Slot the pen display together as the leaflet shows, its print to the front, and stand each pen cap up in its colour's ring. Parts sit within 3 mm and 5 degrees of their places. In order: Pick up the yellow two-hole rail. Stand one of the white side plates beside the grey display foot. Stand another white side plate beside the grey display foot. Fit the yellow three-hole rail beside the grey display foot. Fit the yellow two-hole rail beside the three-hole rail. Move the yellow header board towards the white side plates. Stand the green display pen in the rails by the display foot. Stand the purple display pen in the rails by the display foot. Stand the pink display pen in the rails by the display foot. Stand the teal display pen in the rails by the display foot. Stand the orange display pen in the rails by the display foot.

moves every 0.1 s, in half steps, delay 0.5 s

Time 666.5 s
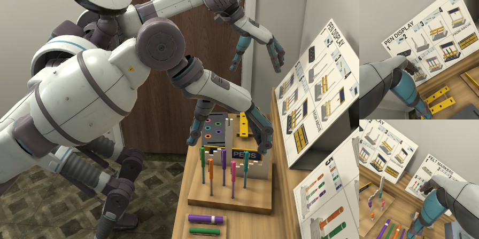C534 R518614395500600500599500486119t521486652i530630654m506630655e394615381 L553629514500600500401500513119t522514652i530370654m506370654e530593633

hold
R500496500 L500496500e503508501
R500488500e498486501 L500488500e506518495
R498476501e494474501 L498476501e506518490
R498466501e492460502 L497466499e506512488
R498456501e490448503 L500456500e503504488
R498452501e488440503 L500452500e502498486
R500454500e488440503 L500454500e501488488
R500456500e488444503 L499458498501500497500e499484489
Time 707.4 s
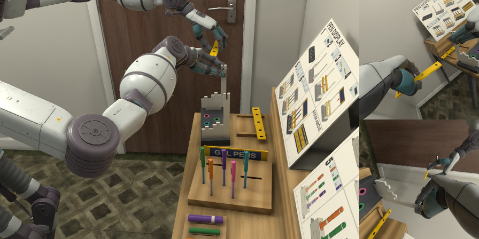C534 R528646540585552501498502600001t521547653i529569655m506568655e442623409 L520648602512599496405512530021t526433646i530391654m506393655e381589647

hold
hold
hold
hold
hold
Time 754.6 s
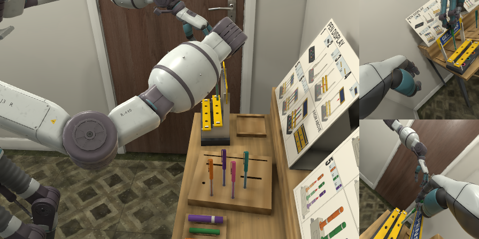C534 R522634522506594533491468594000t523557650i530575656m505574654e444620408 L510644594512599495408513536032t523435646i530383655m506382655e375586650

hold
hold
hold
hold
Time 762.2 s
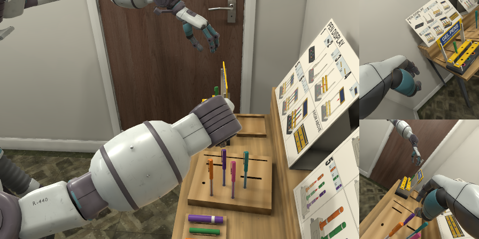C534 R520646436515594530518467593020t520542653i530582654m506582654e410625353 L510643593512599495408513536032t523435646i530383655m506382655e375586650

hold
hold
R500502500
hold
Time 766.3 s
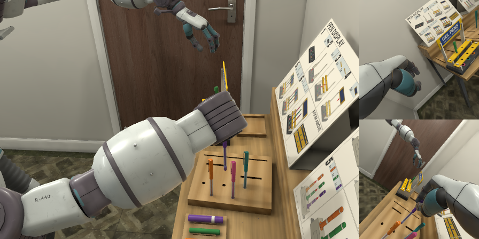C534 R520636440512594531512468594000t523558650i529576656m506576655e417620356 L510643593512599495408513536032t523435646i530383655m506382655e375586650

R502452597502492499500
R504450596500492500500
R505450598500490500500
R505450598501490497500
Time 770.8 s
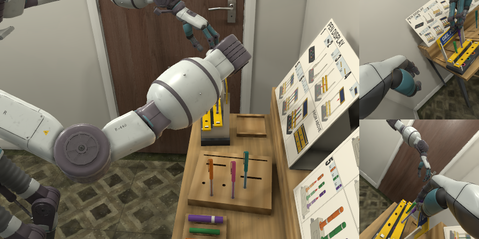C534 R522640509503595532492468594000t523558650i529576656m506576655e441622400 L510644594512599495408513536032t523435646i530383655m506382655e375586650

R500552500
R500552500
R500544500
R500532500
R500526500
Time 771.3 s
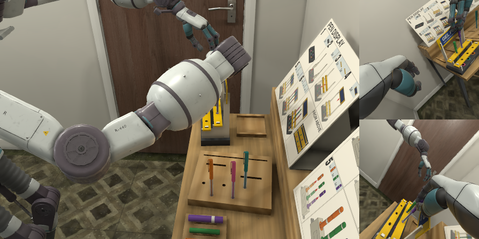C534 R522644509503595532492468594000t523558650i529576656m506576655e440624400 L510644594512599495408513536032t523435646i530383655m506382655e375586650

R500524500
R500514500
R500504500498500501500
hold
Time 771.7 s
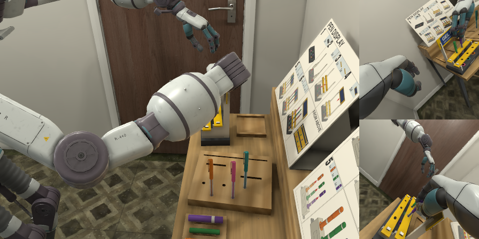C534 R522654509503595533492468594000t523558650i529576656m506576655e438628401 L510644593512599495408513536032t523435646i530383655m506382655e375586650

hold
hold
Rt499493502i500503500m500503500
Rt499492503
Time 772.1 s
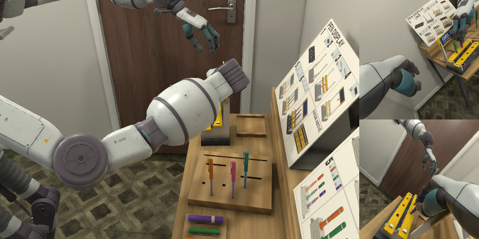C534 R522657509503595532492468594000t523558650i529576656m506576655e437629402 L510644593512599495408513536032t523435646i530383655m506382655e375586650

Rt499491503
Rt499493502i500503500m500503500
Rt499496500
Rt499497500i500503500m500503500
Rt499496500m500502499
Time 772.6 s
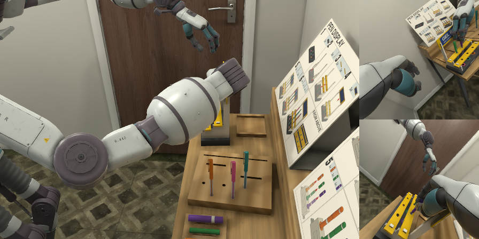C534 R522657509503595532492468595006t522552652i529579656m506578655e437629402 L510644594512599495408513536032t523435646i530383655m506382655e375586650

Rt498495500
hold
hold
hold
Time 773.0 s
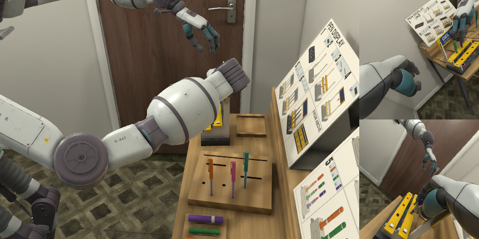C534 R522657509503595532492468595014t521547653i530581656m506581655e437629402 L510644594512599495408513536032t523435646i530383655m506382655e375586650

hold
hold
R500478500e506486495
R500456500e509476491
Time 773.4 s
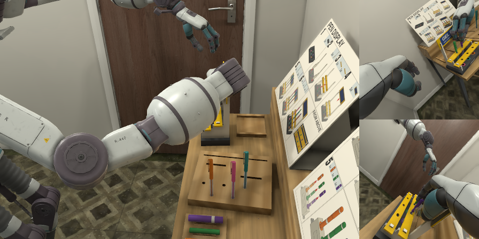C534 R522657509503595532492468595020t520542653i530583656m506582654e437629402 L510644594512599495408513536032t523435646i530383655m506382655e375586650

R500436500e512472492
R497432495e511472490
R500424473500502500500e508470474
R502426448500504500500e500472458
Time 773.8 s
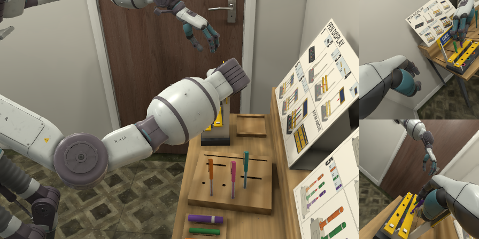C534 R522654509503595532492468595020t520542653i530583656m506582654e438628401 L510644594512599495408513536032t523435646i530383655m506382655e375586650

R502454421502508499500e485486441
R502482406502510499500e472498433
R502506397500510500500e464506431
R502514397500508500500e464508433
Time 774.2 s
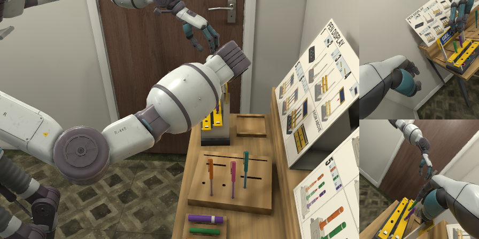C534 R522640506503595532493469595020t520542653i530583656m506582654e440622398 L510644594512599495408513536032t523435646i530383655m506382655e375586650

R503518399500508500500e461508437
R503518401500510500500e460508439
R503516399500510500500e459504442
R500518398500510500500e458504445
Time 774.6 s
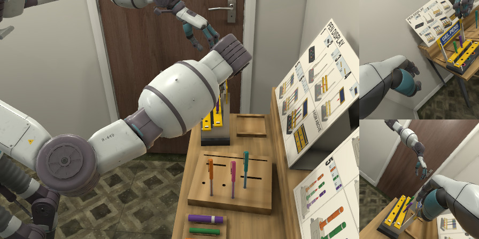C534 R523635484507595532500468595020t520542653i530583656m506582654e435620384 L510644593512599495408513536032t523435646i530383655m506382655e375586650

R503514399500510500500e460500448
R503520399500508500500e461500452
R503518399499508498500
R503518399499510498500
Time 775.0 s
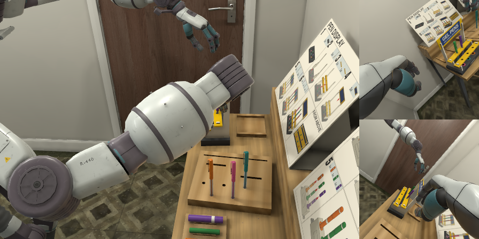C534 R523639465509595531506468595020t520542653i530583656m506582654e426622370 L510644594512599495408513536032t523435646i530383655m506382655e375586650

R502516403500510500500
R502516412500508500500
R502520439499506498500
R500526467e484500485
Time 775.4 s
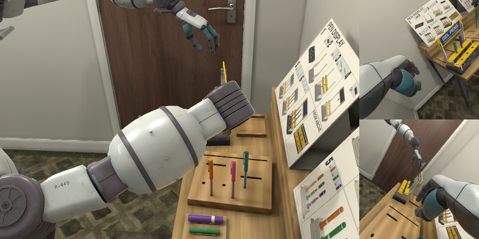C534 R524642442512594531512468594020t520542653i530583656m506582654e418622359 L510644594512599495408513536032t523435646i530383655m506382655e375586650

R501520488498502501500
hold
hold
R498500501
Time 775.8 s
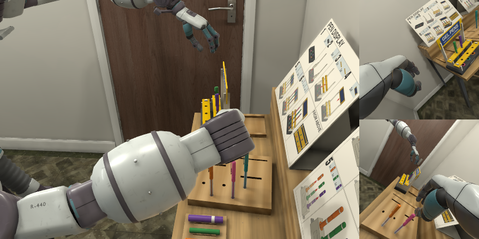C534 R525646424515594531518467593020t520542653i530583656m506582654e411623352 L510643593512599495408513536032t523435646i530383655m506382655e375586650

hold
hold
hold
R501508497500492500500
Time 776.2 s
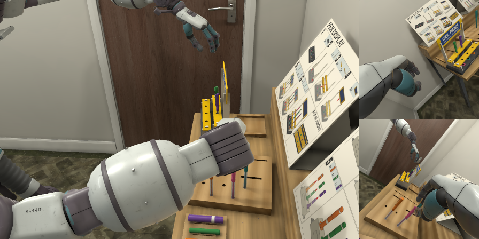C534 R525648422515594530519468593020t520542653i530583656m506582654e410623352 L510644594512599495408513536032t523435646i530383655m506382655e375586650

R501516497500484500500
R502528499500486500500
R502538499500492500500
R500538500
R500530500
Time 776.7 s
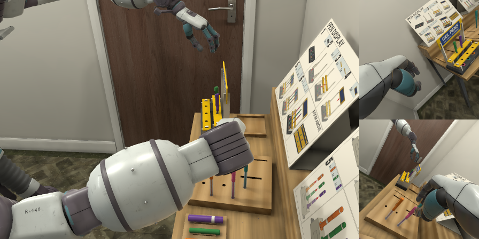C534 R525648422515594530518468593020t520542653i530583656m506582654e411623352 L510644593512599495408513536032t523435646i530383655m506382655e375586650

R500516500
hold
hold
hold
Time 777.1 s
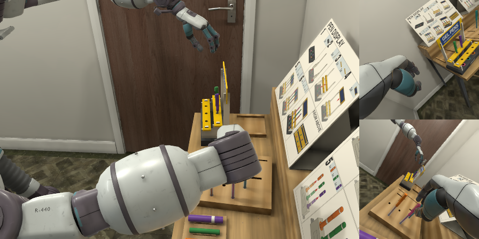C534 R525656422512594531510467594020t520542653i530583656m506582654e412625355 L510644594512599495408513536032t523435646i530383655m506382655e375586650

Rt500503500i500496499m500497500
Rt502509498i501497500
Rt502510497i501497500
Rt502510497i500497500m500497500
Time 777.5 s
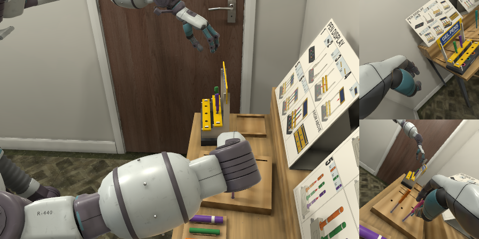C534 R525658422512594531510468594020t520542653i530583656m506582654e412626356 L510644594512599495408513536032t523435646i530383655m506382655e375586650

Rt502508498i500496500
Rt501506498i500496499m500497500
Rt501506498i500496499m500497500
Rt501507498i499495498m499497500
Rm499497500
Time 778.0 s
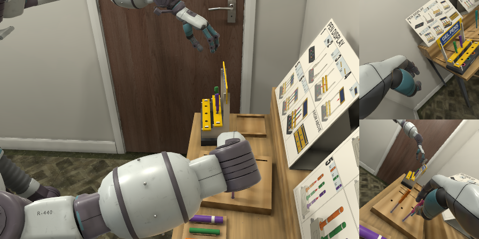C534 R525658422512594531510468594008t521551650i530579655m506580654e412626356 L510644594512599495408513536032t523435646i530383655m506382655e375586650

Ri499496499m499497500
Rt501506498i499497500m500496499
Ri500497500m501495498
R500498500t501506498
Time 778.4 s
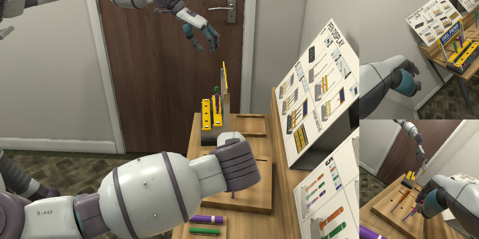C534 R525658422512594531510468594000t523557649i530575655m506577655e412626356 L510644594512599495408513536032t523435646i530383655m506382655e375586650

R500482500
R500464500
R499450503
R497446512e510476493
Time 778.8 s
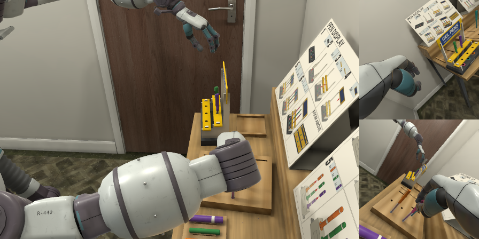C534 R525658422512594531510468594000t523558649i529576655m505576656e412626356 L510644594512599495408513536032t523435646i530383655m506382655e375586650

R494446543500498500500e513480500
R491450573e519490511
R490458594e523498520
R490462600e525498524
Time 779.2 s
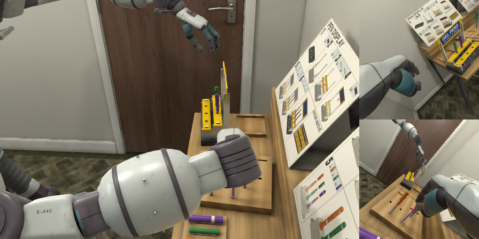C534 R525653422512594531510468594000t523558649i530576655m505576655e413624355 L510644593512599495408513536032t523435646i530383655m506382655e375586650

R488464604500498500500
R487464602
R489464601502498499500
R489464601
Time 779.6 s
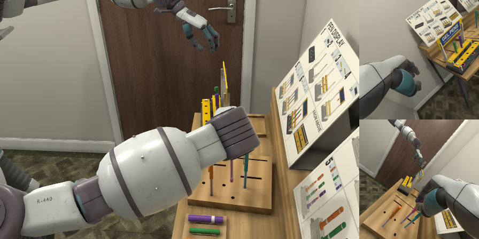C534 R523642433512594531509468594000t523558649i530576655m505576655e416621357 L510644593512599495408513536032t523435646i530383655m506382655e375586650

R488464604e533490537
R489464601
R489462601502498499500
R487466602
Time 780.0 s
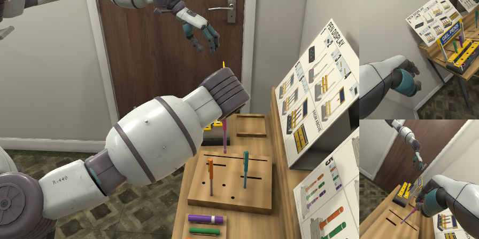C534 R520634456512595531508468595000t523558649i530576655m505576655e423621364 L510644594512599495408513536032t523435646i530383655m506382655e375586650

R487464602
R489464601e539480553
R489464601499498498500
R489466601
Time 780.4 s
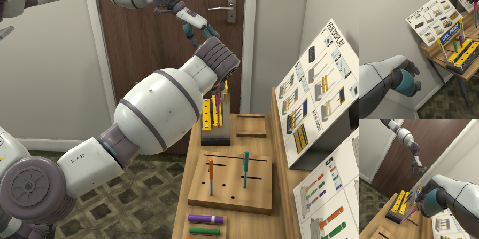C534 R517625481512594531507468594000t523558649i530576655m505576655e430619374 L510644594512599495408513536032t523435646i530383655m506382655e375586650

R489474601
R490486596
R492516579
R493548559
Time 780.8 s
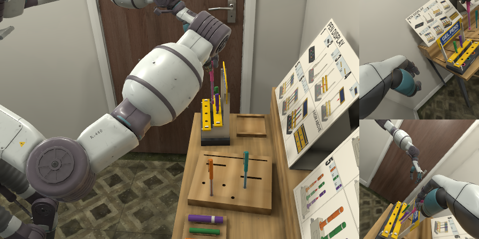C534 R515617503512594531506468595000t523558649i530576655m505576655e439615386 L510644593512599495408513536032t523435646i530383655m506382655e375586650

R498568532502500499500e492532515
R500572513
R500574500
R499572498
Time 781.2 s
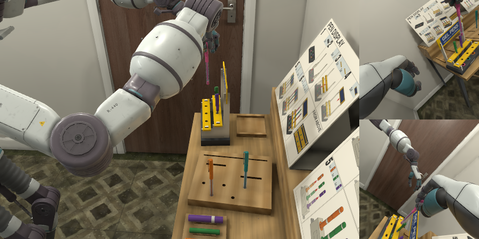C534 R512613522512594531506469595000t523558649i530576655m505576655e444613400 L510644594512599495408513536032t523435646i530383655m506382655e375586650

R500560500
R500546500
R500526500
hold
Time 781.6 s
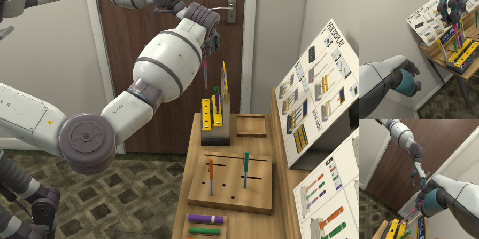C534 R512628529512594531506468595000t523558649i530576655m505576655e442621402 L510644593512599495408513536032t523435646i530383655m506382655e375586650

R500500500
hold
hold
hold
